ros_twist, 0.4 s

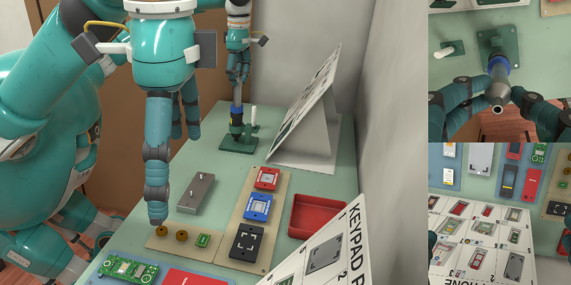R 492 -489 357, 0 0 -100, 0 100 0, 126, tips 0 -75 146, 12 74 147, -12 74 147. L 542 172 216, 0 1 -100, -39 -92 -1, 17, tips 0 18 145, 12 -16 146, -12 -17 146. Base. Camera 563 -793 552, -8 87 -49, 100 9 -1

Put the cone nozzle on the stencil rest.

right_twist: {linear: {x: 0.000, y: 0.000, z: 0.000}, angular: {x: 0.00, y: 0.00, z: 0.00}}
right_gripper: {position: 0.126}
right_thumb: {thumb_x: 0.000, thumb_y: 0.000, thumb_z: 0.000}
right_index: {index_x: 0.000, index_y: 0.000, index_z: 0.000}
right_middle: {middle_x: 0.000, middle_y: 0.000, middle_z: 0.000}
left_twist: {linear: {x: -0.001, y: 0.000, z: 0.017}, angular: {x: 0.00, y: 0.00, z: 0.00}}
left_gripper: {position: 0.002}
left_thumb: {thumb_x: 0.000, thumb_y: 0.000, thumb_z: 0.000}
left_index: {index_x: 0.000, index_y: 0.000, index_z: 0.000}
left_middle: {middle_x: 0.000, middle_y: 0.000, middle_z: 0.000}
cmd_vel: {linear: {x: 0.000, y: 0.000}, angular: {z: 0.000}}
